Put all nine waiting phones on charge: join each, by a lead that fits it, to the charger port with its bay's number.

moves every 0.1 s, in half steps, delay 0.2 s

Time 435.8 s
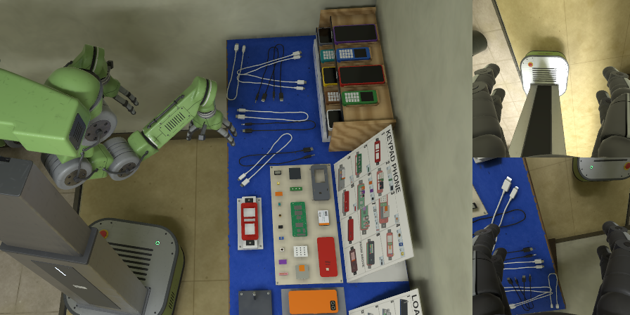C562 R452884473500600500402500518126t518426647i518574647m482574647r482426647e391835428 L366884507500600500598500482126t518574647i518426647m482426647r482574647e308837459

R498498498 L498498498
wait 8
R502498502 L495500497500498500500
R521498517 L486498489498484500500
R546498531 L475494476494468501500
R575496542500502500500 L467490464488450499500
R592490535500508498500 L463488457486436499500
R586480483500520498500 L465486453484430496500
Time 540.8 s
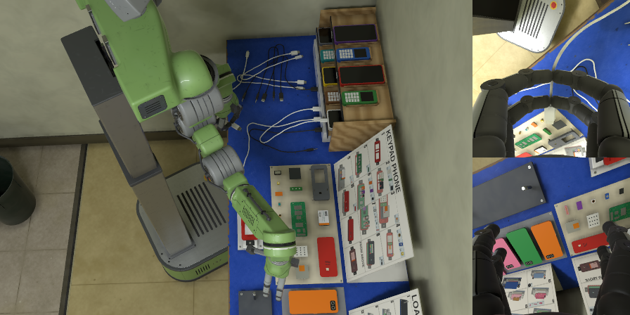C562 R503879358500600500529500596126t518426647i518574647m482574647r482426647e465838422 L464893492500600500563500578000t518507631i518494632m482492631r482507631e403853534

Le495464503
L509502512500492500500
L526508529500478500500
L545514547500464500500
L562520563500454500500
L572526570500452500500i500510494m500509495r500491495
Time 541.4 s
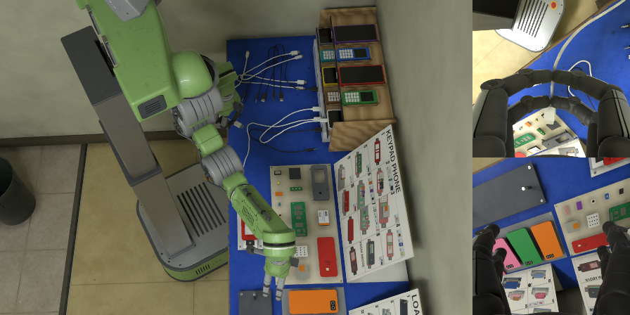C562 R503879358500600500529500596126t518426647i518574647m482574647r482426647e465838422 L467894496500600500554500584000t518507631i518494632m482492631r482507631e404854533

L577530569502456498500t500492495i500512493m500511494r500490494
L580536565502462498500t500491494i500513491m500512492r500488492
L581540559500468498500t500490493i500515489m500514491r500486491
L583544558500474498500t500489492i500516488m500515490r500485490
L584546556500478498500t500488492i500518487m500517489r500484489
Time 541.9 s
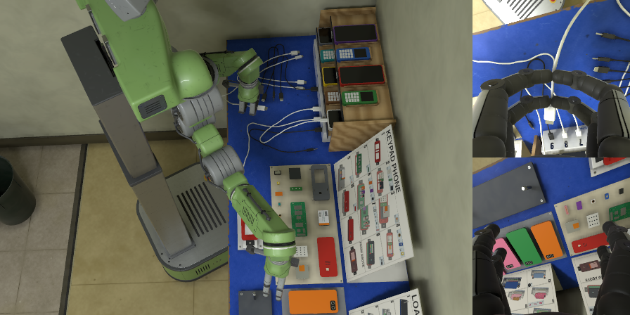C562 R503879358500600500529500596126t518426647i518574647m482574647r482426647e465838422 L488903514499600500517501599000t518507631i518494632m482492631r482507631e417859530

L585546550498482498500
L588548545498486498500
L588550536497490497500t500488491r500483489
L586550526494496499500
L574538517494498499500
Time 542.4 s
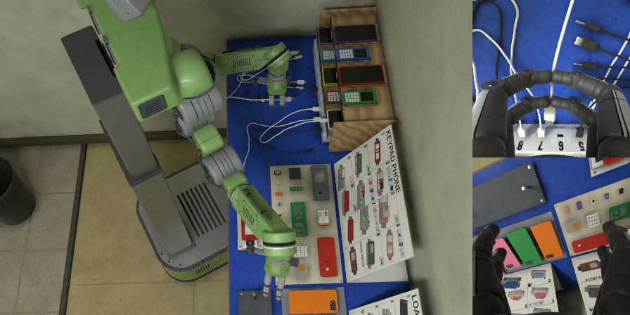C562 R503879358500600500529500596126t518426647i518574647m482574647r482426647e465838422 L512916527498600498499502600000t518507631i518494632m482492631r482507631e438859531

L557518509
L534506504499500496500
L513500499
Lt500490493i500516489m500515491r500485491
Lt500493495i500511493m500510494r500490494
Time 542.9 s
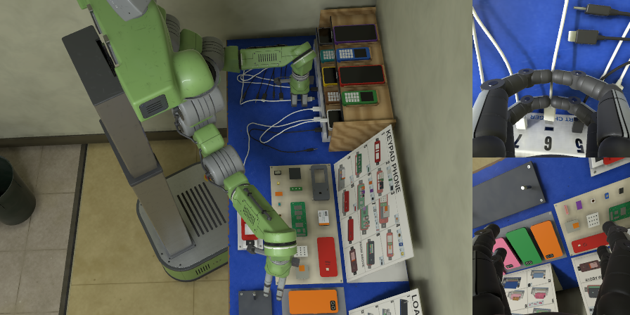C562 R503879358500600500529500596126t518426647i518574647m482574647r482426647e465838422 L528924530498600495498505600000t518507631i518494632m482492631r482507631e452854533

Lt500494496i500510494m500508495r500492495
L502496500500500500500
L508492500499496506500
L511492498500494510500
L508496500
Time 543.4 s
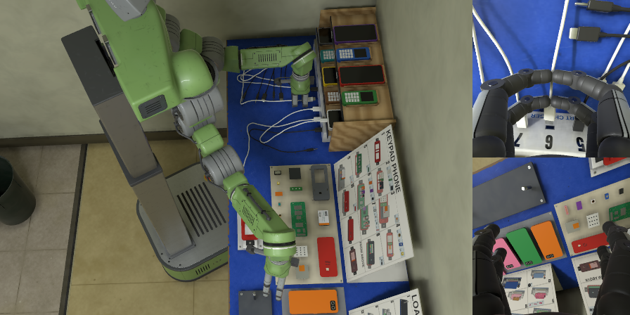C562 R503879358500600500529500596126t518426647i518574647m482574647r482426647e465838422 L528923530498600495497505600000t518507632i518494632m482492631r482507631e453853533

L506500499
L508502502
L506502501
hold
hold
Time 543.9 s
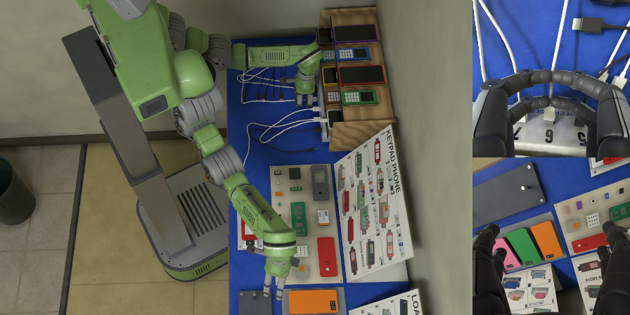C562 R503879358500600500529500596126t518426647i518574647m482574647r482426647e465838422 L531923530494600495495505600000t518507632i518494632m482492631r482507631e458850533

L502492500498500508500
L504488499498500516500
L508490500501500513500t500493495i500511493m500509494r500491494
L514492501503500505500t500492494i500512492m500511493r500489493
L518494502504500501500t500491494i500514491m500513492r500487492
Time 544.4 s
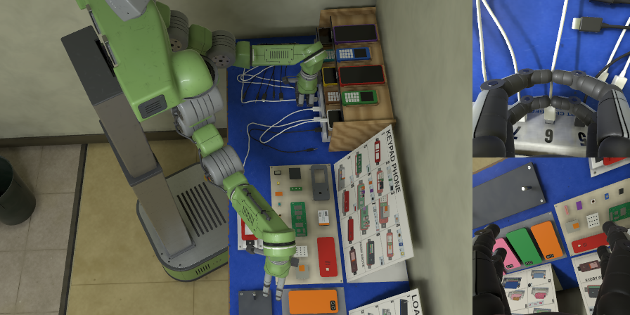C562 R503879358500600500529500596126t518426647i518574647m482574647r482426647e465838422 L531922530487599494494505600000t518507632i518494632m482492631r482507631e465845533

L522492501t500490493i500515490m500514491r500486491
L518492502502502498500t500489492i500517488m500515490r500484490
Lt500488491i500518487m500517488r500483488
hold
hold
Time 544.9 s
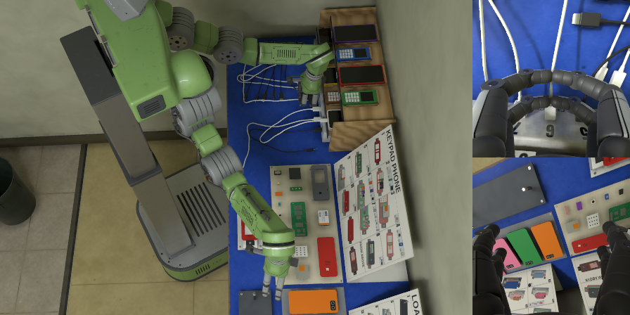C562 R502879358500600500529500596126t518426647i518574647m482574647r482426647e465838422 L533922530484599496494503600000t518507632i518494632m482492631r482507631e469841532

L502496500
L494498501
Lt500493494i500512491m500511492r500489492
Lt500502497i500500496m500500497r500499497
Lt500508499i500491499m500493500r500507500
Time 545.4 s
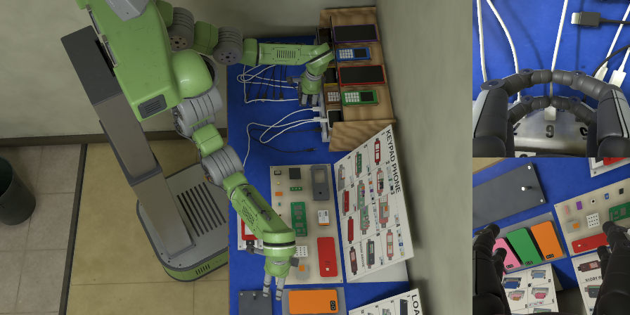C562 R503879358500600500529500596126t518426647i518574647m482574647r482426647e465838422 L533922530485599497495503600000t518507632i518494632m482492631r482507631e467843532

Lt500508500i500489500m500492500r500508500
L496498501m500491501r500509501
Li500496500m500496500r500504500
Li500499500m500499500r500501500
L496498501m500501500
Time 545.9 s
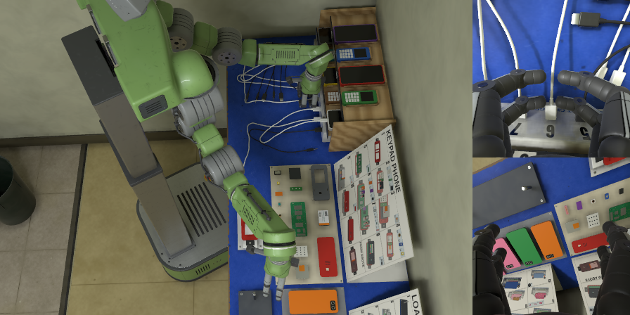C562 R503879358500600500529500596126t518426647i518574647m482574647r482426647e465838422 L533922530485599497495503600015t518515631i518485631m482484630r482516631e467843532

L492486500
L484472498
L474462488501498494500
L465456474505496489500
L452444456505494485500
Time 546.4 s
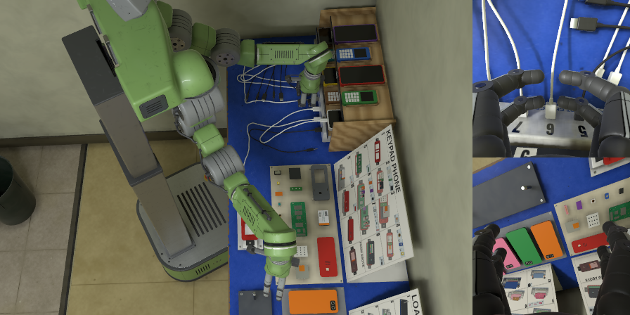C562 R503879358500600500529500596126t518426647i518574647m482574647r482426647e465838422 L531918529486599497494502600016t518516631i518484631m482484630r482516631e461847532

L445436443507492485500
L449446425507492489500
L459460409506496493500
L468476398505498497500
L477486394504500501500
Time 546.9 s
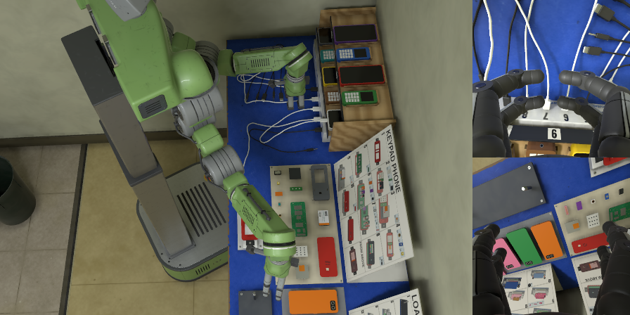C562 R503879358500600500529500596126t518426647i518574647m482574647r482426647e465838422 L519904514499600502489498599016t518516631i518484631m482484630r482516631e444853525

L484492392503500503500
L492496392
L500502391502500500500
L506516401502500498500
L515550434
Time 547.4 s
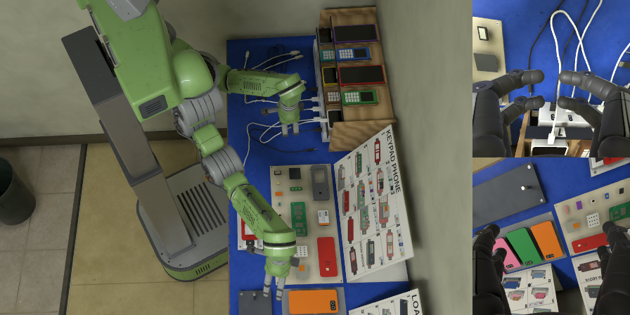C562 R503879358500600500529500596126t518426647i518574647m482574647r482426647e465838422 L515902485499600507488493599016t518516631i518484631m482484630r482516631e447850512

L521580470500500500500
L519582498
L512566509
L506538510
L501512506
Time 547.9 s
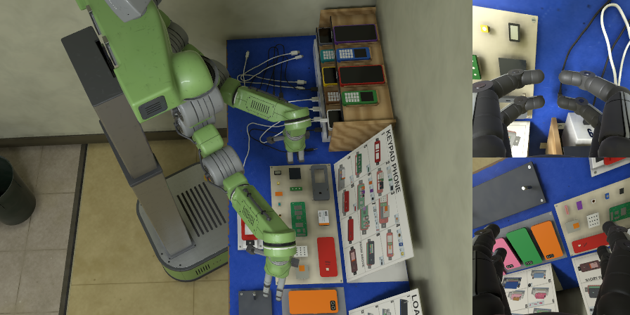C562 R503879358500600500529500596126t518426647i518574647m482574647r482426647e465838422 L520918473498600509488491599016t518516631i518484631m482484630r482516631e454849505

hold
hold
L512510511496500499500
L524520520494498499500
L529524527
